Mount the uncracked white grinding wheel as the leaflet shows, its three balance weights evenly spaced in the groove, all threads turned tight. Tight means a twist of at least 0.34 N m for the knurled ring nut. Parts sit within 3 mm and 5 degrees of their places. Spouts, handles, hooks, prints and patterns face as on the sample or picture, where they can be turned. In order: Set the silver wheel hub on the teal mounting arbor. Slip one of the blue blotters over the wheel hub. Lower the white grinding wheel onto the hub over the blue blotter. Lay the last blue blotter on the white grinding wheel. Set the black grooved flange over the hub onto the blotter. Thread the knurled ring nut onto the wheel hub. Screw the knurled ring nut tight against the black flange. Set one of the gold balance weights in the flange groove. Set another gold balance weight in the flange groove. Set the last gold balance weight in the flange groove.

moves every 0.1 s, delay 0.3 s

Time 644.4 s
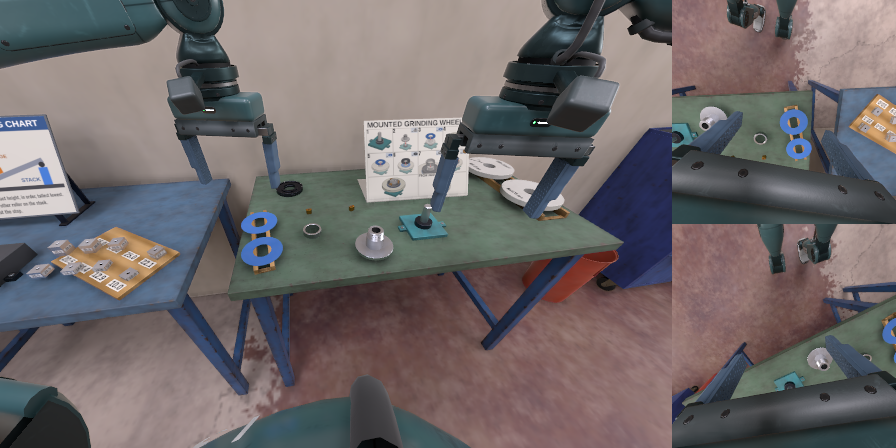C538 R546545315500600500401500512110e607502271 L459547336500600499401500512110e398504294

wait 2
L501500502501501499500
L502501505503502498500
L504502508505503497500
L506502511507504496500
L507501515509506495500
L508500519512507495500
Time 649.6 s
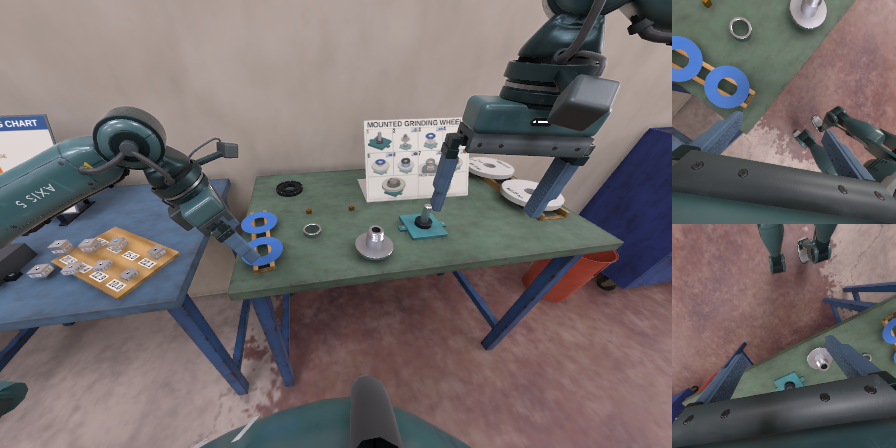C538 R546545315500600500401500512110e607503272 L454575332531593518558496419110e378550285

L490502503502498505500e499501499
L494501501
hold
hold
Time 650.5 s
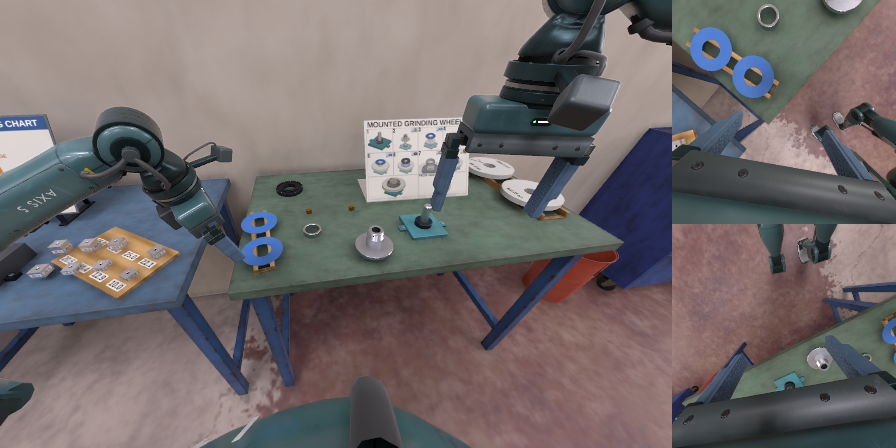C538 R546544315500600500401500512110e607503271 L446576334517596524561508421110e377551284

R491539540498530515500 L498545532488465500500
R490543544496533516500 L498549535488462502500
R490543545494533517500 L498547534489462503500
R490544546492533517500 L498543531491464503500
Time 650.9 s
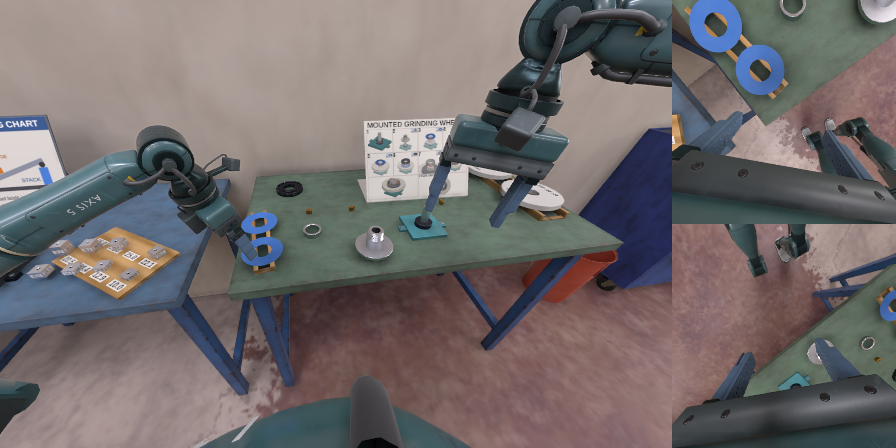C538 R544554324488599501407489535079e608507274 L446587342513598517581500441110e382555290

R491544545490533518500e492528519 L498533524494472503500
R491543545489532518500 L498523518496480503500
R490542546487531518500 L499513511498488502500
R490542545485529518500 L500506505499495501500
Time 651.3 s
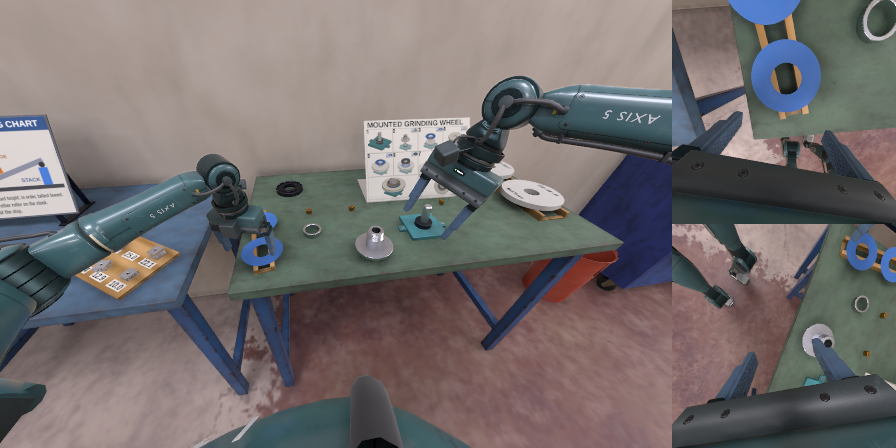C538 R540572342466594503438475575076e607519282 L445606356503600504600497491110e393563299

R491540542484527517500 L500502502
R492536538485524516500
R494529528489517512500 L500500500501500500500
R496524518493511507500
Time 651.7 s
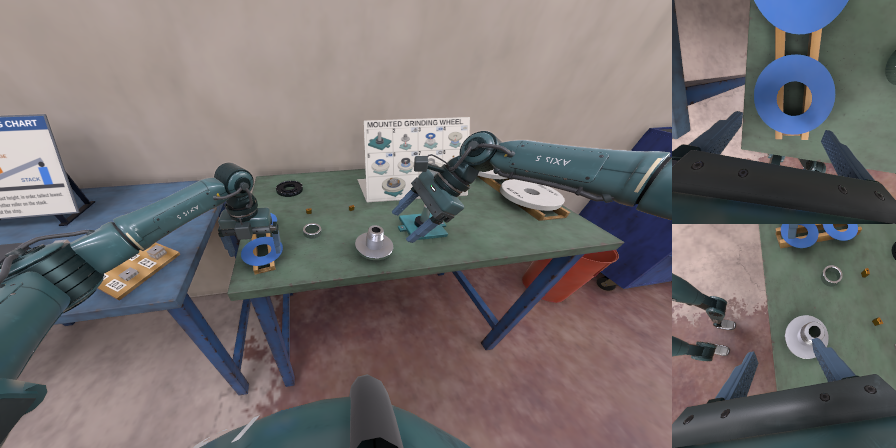C538 R536589361445583505483483597076e600533291 L445613361500600500599500511110e399565302

R497513508497505503500
R499507503 L500499500
hold
hold
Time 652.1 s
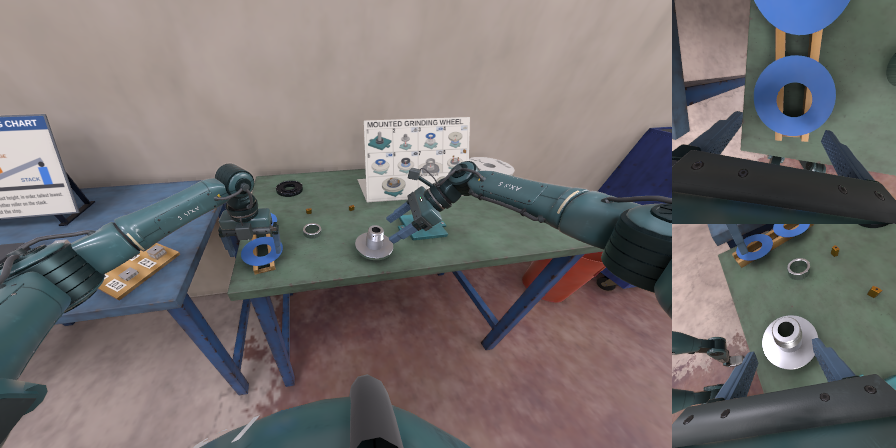C538 R533602373433574508511499599076e590546298 L445613361500600501599500511110e399565302

hold
hold
hold
R495504500
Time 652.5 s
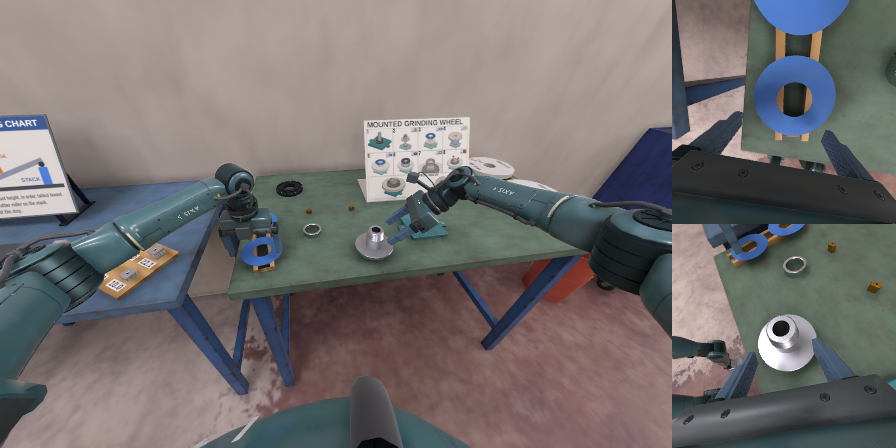C538 R533604374433573508512500599076e589548298 L445613361500600501599500511110e399565302

R489510501
R483516503
R480518504501500501500
R481518503
R484516503
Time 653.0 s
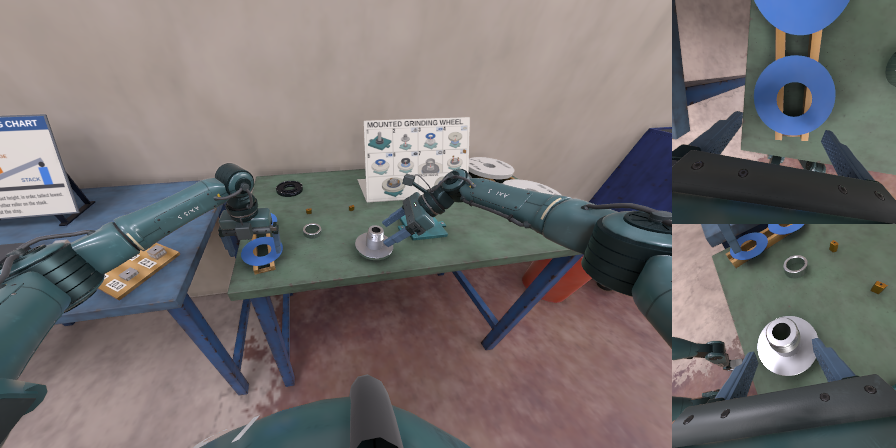C538 R530607374433573508512500599076e588549299 L445613362500600501599500511110e399565302

R488510502500501500500
R493506501500501500460
hold
hold
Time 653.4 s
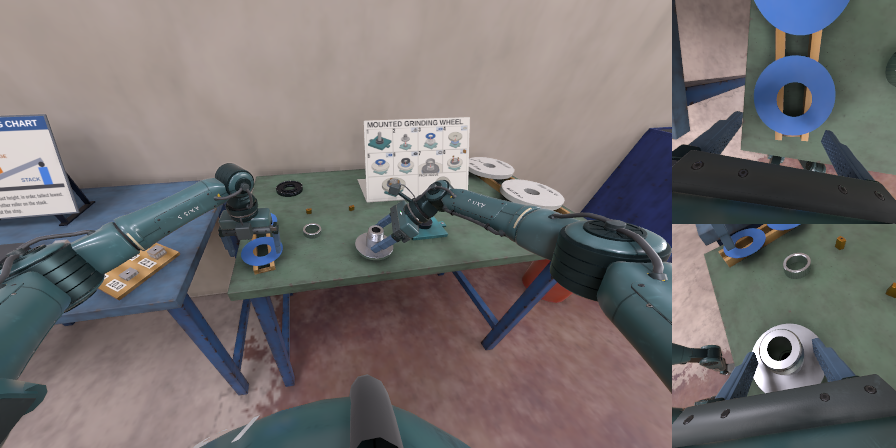C538 R523614376432573509512500599076e581554301 L445613361500600501599500511110e399565302

hold
hold
hold
R500498500
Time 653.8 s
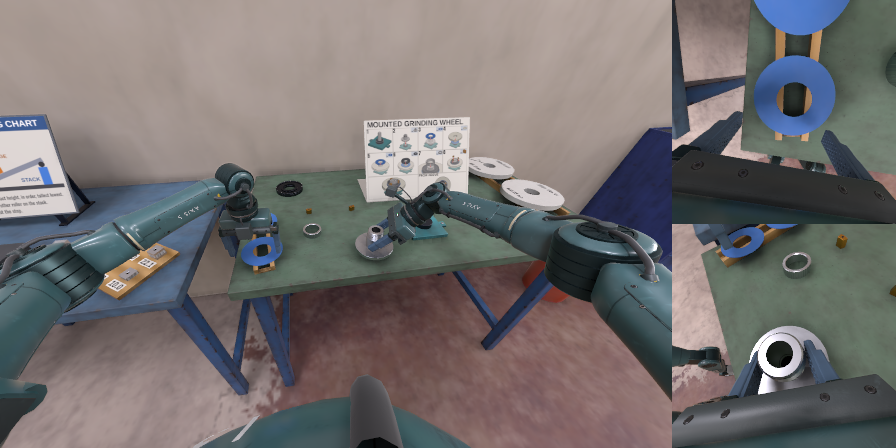C538 R522615376432573509513500599050e580555301 L445613361500600501599500511110e399565302

R500493500
R502485501500501499500
R510475507499506498500
R520466514499513497500
R533465520498520496500
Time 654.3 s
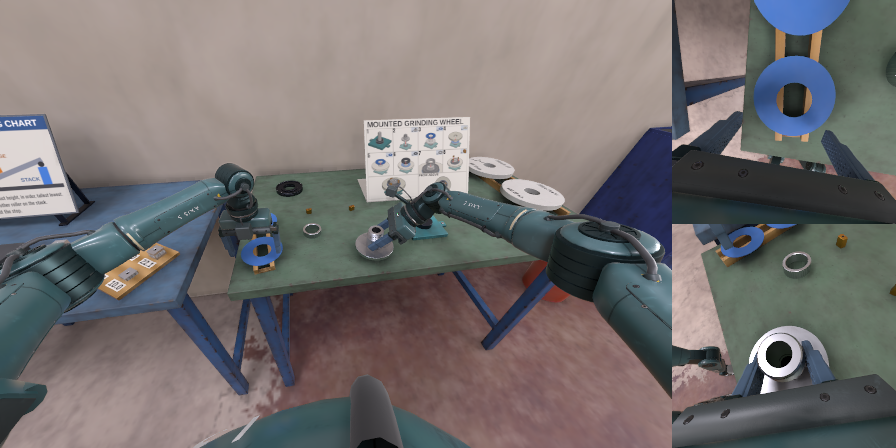C538 R522615375432573509513500599049e580554300 L445613361500600501599500511110e399565302

R543468525498526495500e518469494
R548471528499530496500e516470493
R548472528501531498500
R548472529502531499500
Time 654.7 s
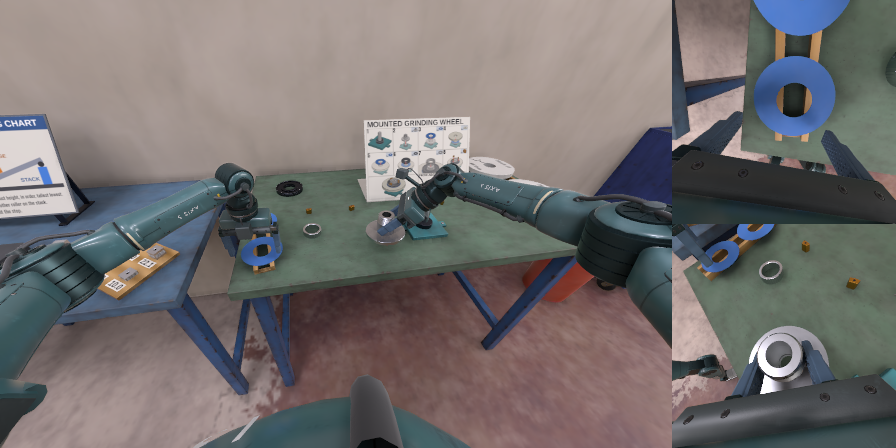C538 R532603382440577520534502594049e585546300 L445613361500600501599500511110e399565302

R547472528503531501500
R545472527504529503500
R542474524505527504500
R532483518505520503500
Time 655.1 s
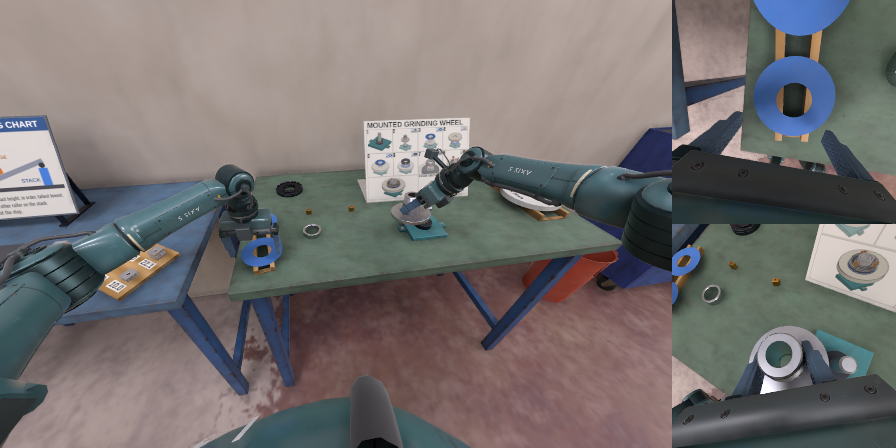C538 R552595394457579544571500570049e590537297 L445613361500600501599500511110e399566302

R521493511504513502500
R510499505
R503499501501502501500
R499497499501500500500
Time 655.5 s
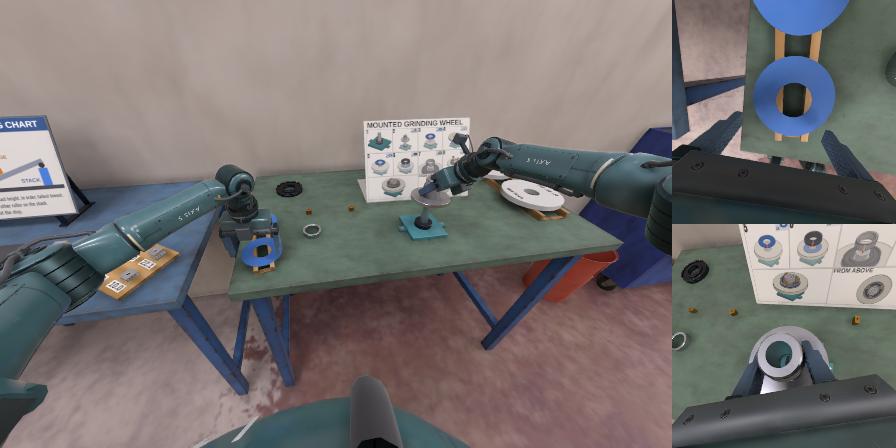C538 R567588403471574561591500542049e592533296 L445613361500600501599500511110e399566302

hold
hold
hold
hold
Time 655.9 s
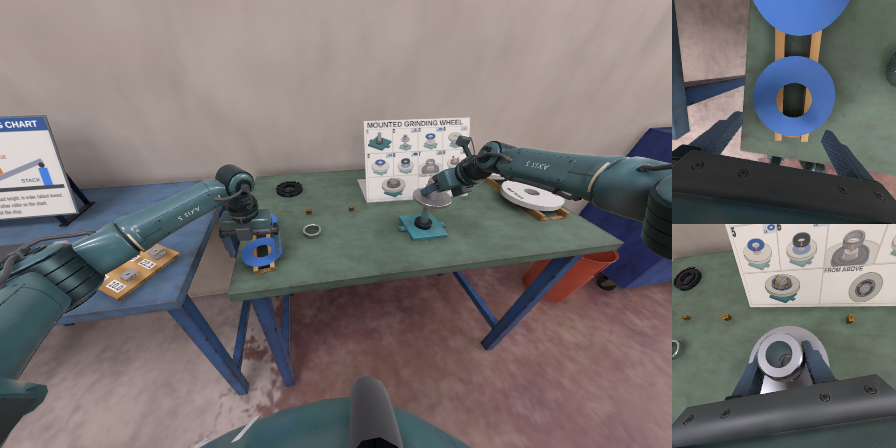C538 R569589405473573563592501539049e592534296 L445613361500600501599500511110e399566302

R500494498
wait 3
R500498500
R500502502
R499506501
R499508500
